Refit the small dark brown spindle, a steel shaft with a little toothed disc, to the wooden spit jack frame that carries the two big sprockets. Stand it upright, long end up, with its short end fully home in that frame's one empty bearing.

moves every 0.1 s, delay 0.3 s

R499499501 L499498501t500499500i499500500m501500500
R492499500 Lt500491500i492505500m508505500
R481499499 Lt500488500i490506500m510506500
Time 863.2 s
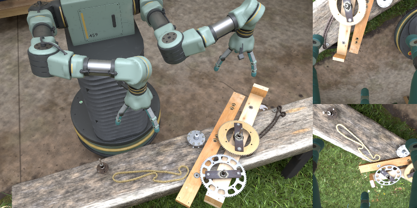C552 R484713405500600500595500530142t500418647i571541647m429541647e414652416 L577702462500600500404500471142t500582647i571459647m429459647e513665445

R464498497 Lt500489500i490506500m510506500
R448498495 Lt500492500i491505500m509505500
R437498494 Lt500494500i490506500m510506500
R431499493 Lt500495500i490506500m510506500
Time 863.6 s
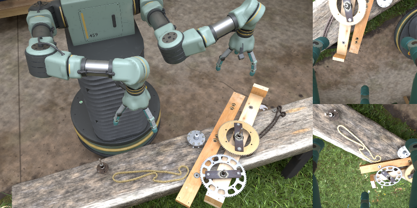C552 R481714405500600500595500530142t500418647i571541647m429541647e412651415 L577702462500600500404500471128t500572647i562464647m438464647e513664445

R430499494 Lt500495500i490505500m510505500
R430499494 Lt500493500i490506500m510506500
R430498494 Lt500492500i490506500m510506500
R430498493 Lt500492500i490506500m510506500
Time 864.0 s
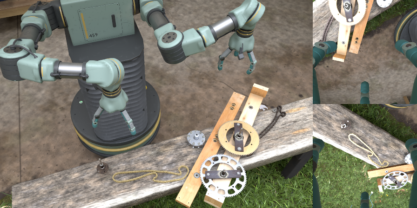C552 R458713402500600500595500530142t500418647i571541647m429541647e388651411 L577702462500600500404500471103t500564647i550471647m450471647e513664445

R430499493 Lt500492500i490506500m510506500
R431499494 Lt500491500i490506500m510506500
R431499494 Lt500491500i490506500m510506500
R431499494 Lt500489500i495503500m505503500
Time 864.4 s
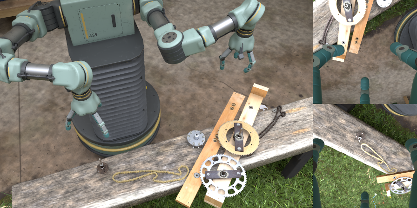C552 R437713399500600500595500530142t500418647i571541647m429541647e371651412 L577702462500600500404500471082t500555647i540477647m460477647e513664445

R431499494 Lt500488500i496502500m504502500
R431498493 Lt500488500
R431498493 Lt500495499i491505498m509505498
R431499493 Lt500486495i479512491m521512491
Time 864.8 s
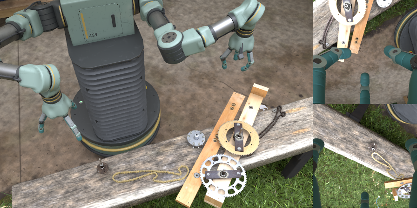C552 R414713396500600500595500530142t500418647i571541647m429541647e350651418 L577702462500600501404500471060t500543647i530483647m469483647e513664445

R433499494 Lt500498500i501500500m499500500
R435499494 Li506496502m494496502
R444498496
R458499497
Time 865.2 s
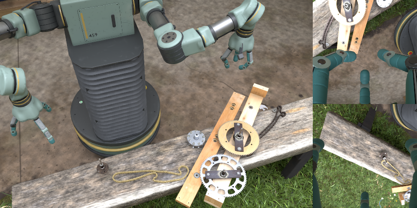C552 R391713393500600500595500530142t500418647i571541647m429541647e332653428 L576702462500600501404500471032t500530645i518490643m482490643e513665445

R474498498 Li502499500m498499500
hold
R496498500
hold
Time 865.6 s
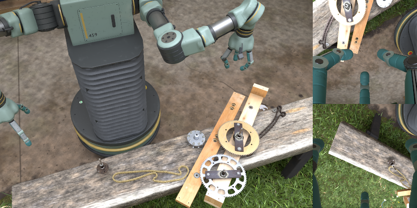C552 R373713391501600500595499530142t500418647i571541647m429541647e321656437 L576701462500600501404500471049t500533647i528484647m472484647e513665445

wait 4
R501497502 L501499502
hold
R501497502
hold
hold
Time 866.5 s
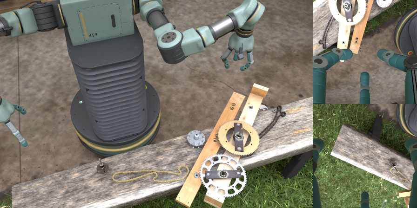C552 R371713391500600500595500530142t500418647i571541647m429541647e319656439 L576702462500600501404500471050t500533647i528484646m472484646e513665445

hold
L501499503501500499500
L503498505502500499500
L505498507504500498500
L508497510506500497500
L510497514509500495500
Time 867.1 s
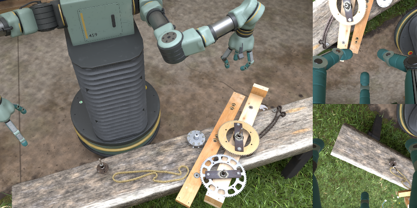C552 R371713391500600500595500530142t500418647i571541647m429541647e319656439 L577701462500600501404501471050t500533647i528484646m472484646e513665445

L512495517511501494500
L514494519513501493500
L515491521516501493500e508524502
L516489523518501492500
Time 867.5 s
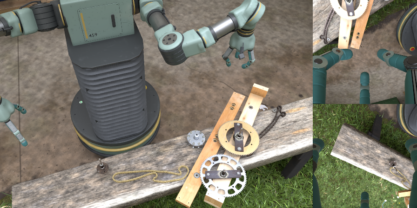C552 R371713391500600500595500530142t500418647i571541647m429541647e319656439 L579701465504600507405506471050t500533647i528484646m472484646e514667445

L517487524521501491500
L517484524523501489500
L517480523525502488500e510535506
L516476522528502488500e511538508
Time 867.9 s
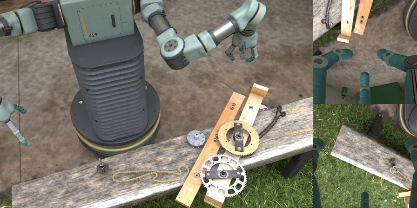C552 R371713391500600500595500530142t500418647i571541647m429541647e319656439 L583698472512596524405518474050t500533647i528484646m472484646e516673445

L515473520531502487500e512540510
L512470516533502487500e511541512
L510467510535503486500e511542514
L506464503537503486500e510543516
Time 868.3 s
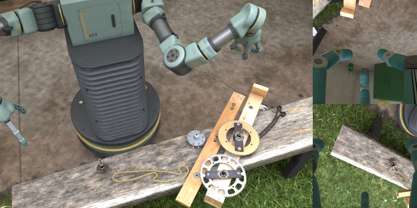C552 R371713391500600500595500530142t500418647i571541647m429541647e319656439 L590691481525581553409538485050t500533647i528484646m472483646e521687448

L502463496540503485500e511545519
L497464487542503484500e510547522
L492466477544504484500e510548526
L486471466546504483500e509548529
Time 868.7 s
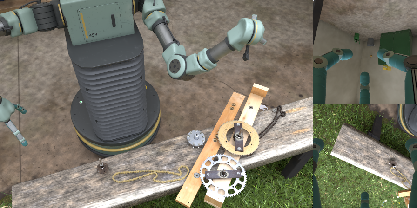C552 R371713391500600500595500530142t500418647i571541647m429541647e319656439 L593679485537549579416553507050t500533647i528484646m472483646e524701453

L479477456549504482500e508548532
L471485446552504481500e508549537
L460493437557501479500e509549542
L443501428565495475500e512549550
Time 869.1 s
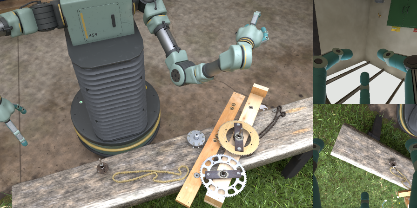C552 R371713391500600500595500530142t500418647i571541647m429541647e319656439 L591667479545504589425556535050t500533647i528484646m472483646e526713459

L426510424571485468500e516545556
L414517426569474463500e519536556
L412525432560466459500e520525550
L414533438548460456500e520515540
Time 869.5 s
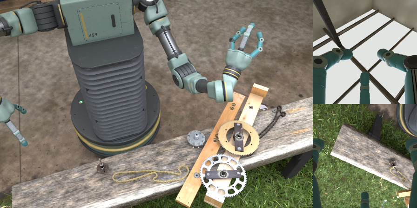C552 R371713391500600500595500530142t500418647i571541647m429541647e319656439 L579662458540440570437537568050t500533647i528484646m472483646e529729473

Re502497499 L418540442537458453500e518507530
L420547444526457451500e516501520
L418551447514458448500e512496509
L411553450500461445500e507492496
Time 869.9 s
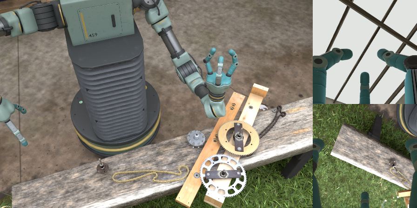C552 R371713391500600500595500530142t500418647i571541647m429541647e319656439 L550668432490401512424516564050t500533647i528484646m472484646e534740490

L401551456486467442500
L393545464474476443500
L391539475465485446500
L393533485458494450500
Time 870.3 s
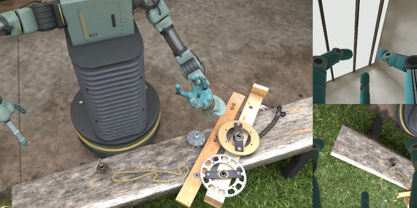C552 R371713391500600500595500530142t500418647i571541647m429541647e319656439 L520686411442423473419550532050t500533647i528484646m472484646e538740495

L399530495454501453500
L406530501451506456500
L416531506449510459500
L427534508449515462500
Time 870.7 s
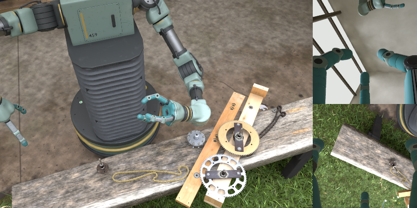C552 R371713391500600500595500530142t500418647i571541647m429541647e319656439 L484703401411462476462592493050t500533647i528484646m472484646e535735485

L438536510449518464500
L450538509450521466500
L460538509451523468500
L470538507454525470500
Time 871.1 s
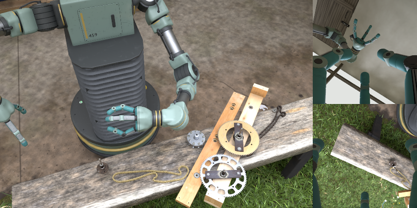C552 R371713391500600500595500530142t500418647i571541647m429541647e319656439 L454715401400502495504582443050t500533647i528484646m472484646e530727472

L479537505456527472500
L487534502459528473500
L494532499461529474500
L499528496464529475500
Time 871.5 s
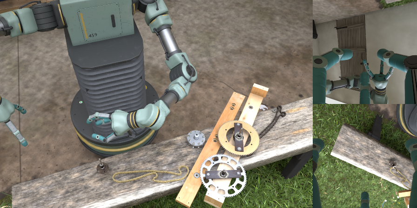C552 R371713391500600500595500530142t500418647i571541647m429541647e319656439 L439730404409541508508536407050t500533647i528484646m472484646e525716461

L504525494468529476500e484473483
L508521492471528477500e484476485
L510518491474527478500e485477487
L512514490477526480500e487478489
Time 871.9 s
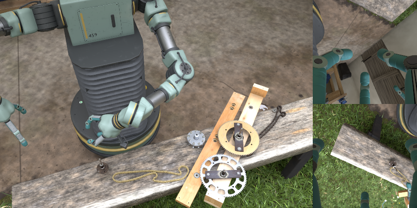C552 R371713391500600500595500530142t500418647i571541647m429541647e320655439 L437744404433574509475489404050t500533647i528484646m472484646e520704452

L513511490480524481500e488480491
L513508490482522483500e489483492
L512505490485519484500e489485493
L512503491487517486500
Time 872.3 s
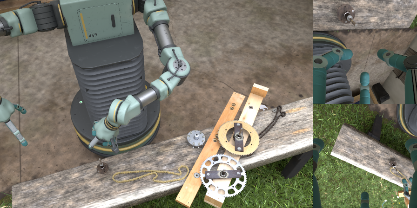C552 R371713391500600500595500530142t500418647i571541647m429541647e320655439 L440750401453588503446474420050t500533647i528484646m472484646e517698449

L511502492489514488500
L509501493492512490500
L507500495494509493500
L505499497496506495500
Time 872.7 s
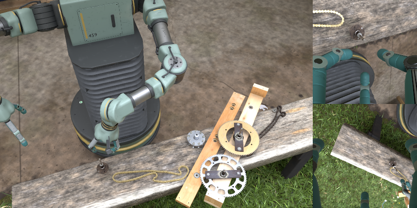C552 R371713391500600500595500530142t500418647i571541647m429541647e320656439 L445753396473596494422475442050t500533647i528484646m472484646e514692447

L503499498497504497500
hold
hold
hold
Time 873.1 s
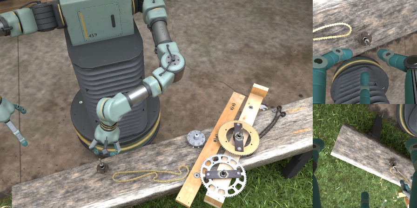C552 R371713391500600500595500530142t500418647i571541647m429541647e320656439 L448754394480597490415478452050t500533647i528484646m472484646e513690446

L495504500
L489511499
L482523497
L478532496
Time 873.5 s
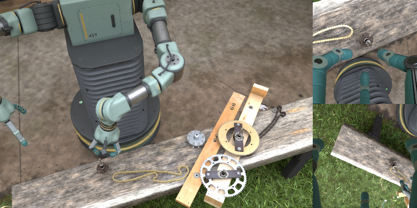C552 R371713391500600500595500530142t500418647i571541647m429541647e320655439 L448754394481598490414478454050t500533647i528484646m472484646e513689446

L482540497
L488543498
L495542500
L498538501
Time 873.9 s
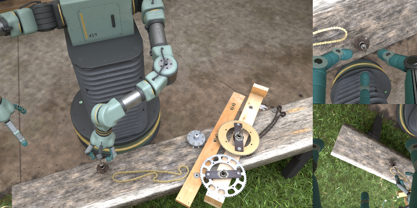C552 R371713391500600500595500530142t500418647i571541647m429541647e320655439 L442762392481598490414478454050t500533647i528484646m472484646e507693445

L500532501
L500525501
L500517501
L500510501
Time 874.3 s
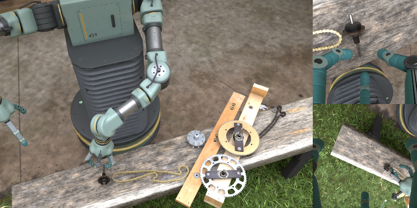C552 R371713391500600500595500530142t500418647i571541647m429541647e320655439 L440777392481598490414478454050t500533647i528484646m472484646e499703447

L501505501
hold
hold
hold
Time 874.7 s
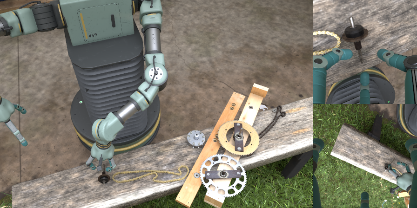C552 R371713391500600500595500530142t500418647i571541647m429541647e320655439 L440782392481598490414478454050t500533647i528484646m472484646e498706448

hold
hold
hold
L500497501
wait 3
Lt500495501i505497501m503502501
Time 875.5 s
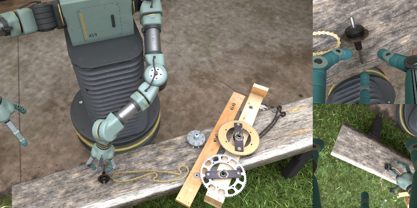C552 R371713391500600500595500530142t500418647i571541647m429541647e320655439 L440783392481598490414478454050t500533647i528484646m472484646e498707448

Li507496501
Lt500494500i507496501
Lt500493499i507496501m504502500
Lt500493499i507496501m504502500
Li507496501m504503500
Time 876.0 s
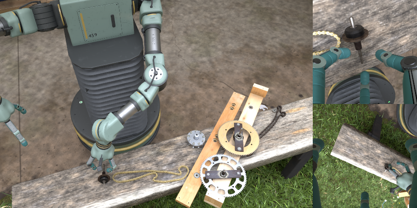C552 R371713391500600500595500530142t500418647i571541647m429541647e320655439 L440782392481598490414478454049t500529648i533481647m474485647e498706448

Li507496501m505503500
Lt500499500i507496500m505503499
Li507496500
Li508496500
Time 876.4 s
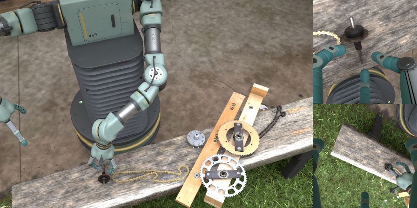C552 R371713391500600500595500530142t500418647i571541647m429541647e320655439 L440782392481598490414478454047t500522647i541476649m478487647e498706448

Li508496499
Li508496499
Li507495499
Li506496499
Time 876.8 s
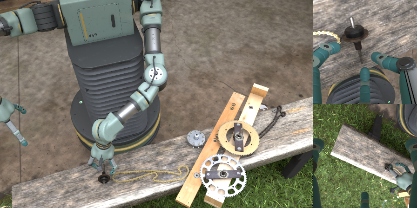C552 R371713391500600500595500530142t500418647i571541647m429541647e320655439 L440782392481598490414478454050t500521647i549472649m482490647e498706448

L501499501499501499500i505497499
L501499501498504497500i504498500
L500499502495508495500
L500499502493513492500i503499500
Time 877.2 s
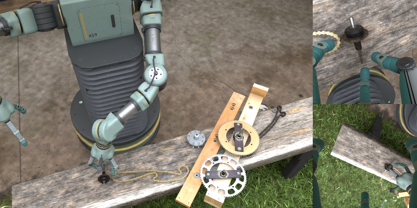C552 R371713391500600500595500530142t500418647i571541647m429541647e320655439 L440783392481598490414478454056t500521647i558467647m482490647e498706448

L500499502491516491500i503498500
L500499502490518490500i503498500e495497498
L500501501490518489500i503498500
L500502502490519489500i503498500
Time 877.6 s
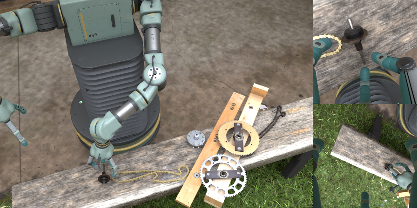C552 R371713391500600500595500530142t500418647i571541647m429541647e320655439 L440783392486598486409482464059t500521647i561465648m482490647e497705448

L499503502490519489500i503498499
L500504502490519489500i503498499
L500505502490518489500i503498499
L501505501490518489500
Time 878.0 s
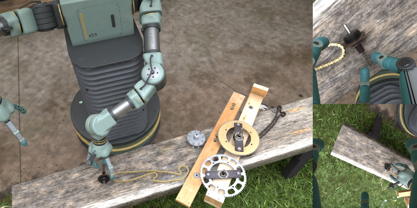C552 R371713391500600500595500530142t500418647i571541647m429541647e320655439 L440784392494597477401491486062t500521647i565462647m482490647e496704447

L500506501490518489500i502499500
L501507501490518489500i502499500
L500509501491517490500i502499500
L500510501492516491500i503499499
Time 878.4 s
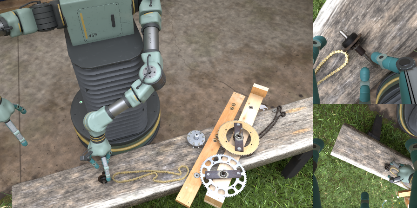C552 R371713391500600500595500530142t500418647i571541647m429541647e320655439 L440786392502594465401505510065t500521647i568460646m482490647e494703446

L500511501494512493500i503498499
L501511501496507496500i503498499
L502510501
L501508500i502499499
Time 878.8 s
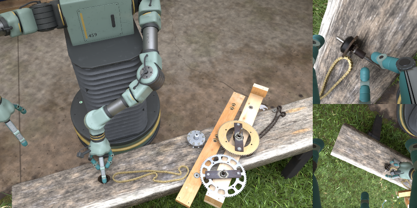C552 R371713391500600500595500530142t500418647i571541647m429541647e320655439 L440789391504590457405517526066t500521647i571459646m482490647e493703446

L501506500
hold
L501502501
hold
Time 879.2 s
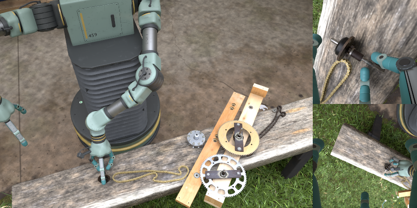C552 R371713391500600500595500530142t500418647i571541647m429541647e320655439 L440792391505589455406520529069t500521647i574457645m482490647e492705447

hold
hold
L500498501t500496501m503502501
hold
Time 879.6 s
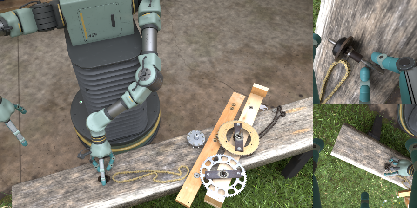C552 R371713391500600500595500530142t500418647i571541647m429541647e320655439 L440794391505589455406520529069t500521647i574457645m482490646e491706447

Lt500496501
Lt500496500m503502500
Lt500495500m503502500
Lt500495500m503502500
Lt500494499m503502500
Lt500495499m503502500
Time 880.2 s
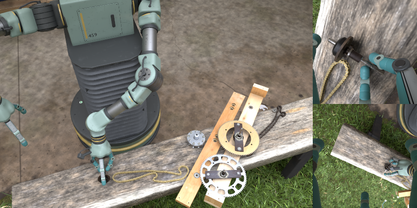C552 R371713391500600500595500530142t500418647i571541647m429541647e320655439 L440794391505589455406520529064t500517648i574457645m485492647e491706447

Lt500496499m503502500
Lt500494498m503501500
Lt500492497m503502500
Lt500490495m504503499
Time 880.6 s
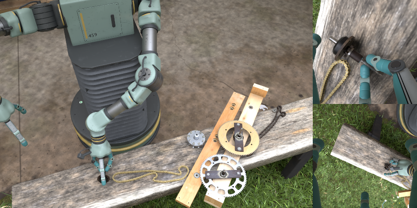C552 R371713391500600500595500530142t500418647i571541647m429541647e320655439 L440794391505589455406520529058t500511648i574457645m488493648e491706447

Lm504505498
hold
L501498501t500498499
L501496500
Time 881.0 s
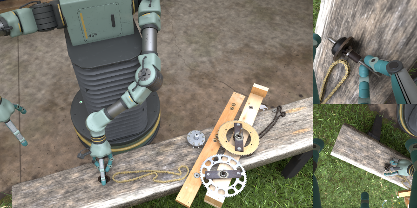C552 R371713391500600500595500530142t500418647i571541647m429541647e320655439 L440793391505589455406520529055t500506646i574457645m488491649e491706447

L501493499
L501491498
L501489498
L501488497
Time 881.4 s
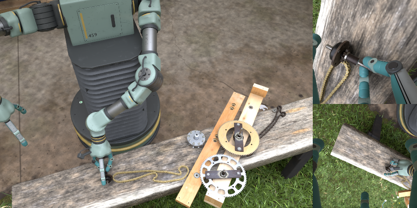C552 R371713391500600500595500530142t500418647i571541647m429541647e320655439 L440793391505589455406520529055t500505645i574457645m487491650e492706447

L501486495
L501486494
L502487493
L502489493
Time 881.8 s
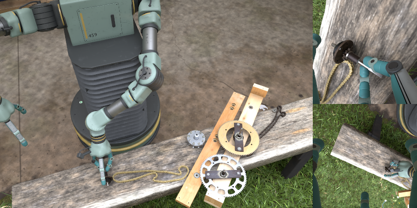C552 R371713391500600500595500530142t500418647i571541647m429541647e320655439 L440790390505589455406520529055t500505645i574457645m487492650e492703446

L502490493
L501491493
Lt500504501
L500496498t500505502
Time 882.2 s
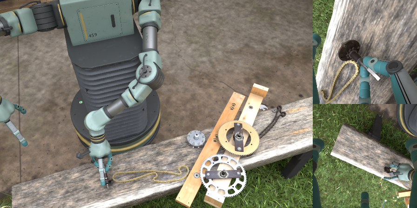C552 R371713391500600500595500530142t500418647i571541647m429541647e320655439 L441786387505589455406520529055t500505645i574457645m487492650e492701446

Lt500504502
L501498500t500501501
Lt500499500
hold
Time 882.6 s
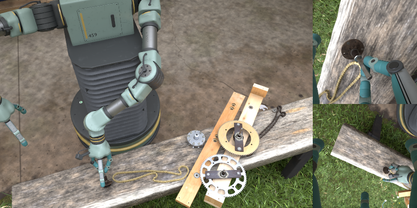C552 R371713391500600500595500530142t500418647i571541647m429541647e320655439 L441785386505589455406520529053t500508646i574457645m491496648e492700445

Lt500504499i497502501m497497500
Lt500504499
Lm498497500
Lt500505500i497501501m497498500
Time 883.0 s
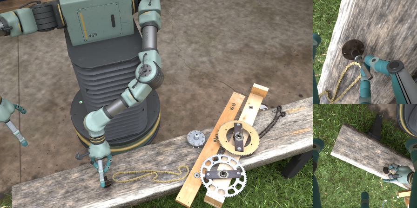C552 R371713391500600500595500530142t500418647i571541647m429541647e320655439 L441785386505589455406520529053t500509647i574457645m491496647e492700445

Lt500505501i497501501m497498500
Lm497498500
Li498501500m497498499
Lt500501500i498501500m498499499
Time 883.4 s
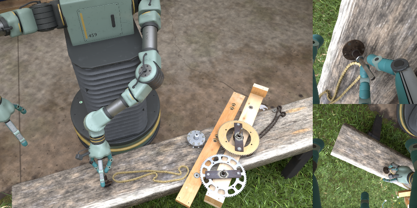C552 R371713391500600500595500530142t500418647i571541647m429541647e320655439 L441785386505589455406520529057t500514646i571459646m488493647e492700445

Li498501500
Li498502500
Li498502500
Li497502500
Li497502500
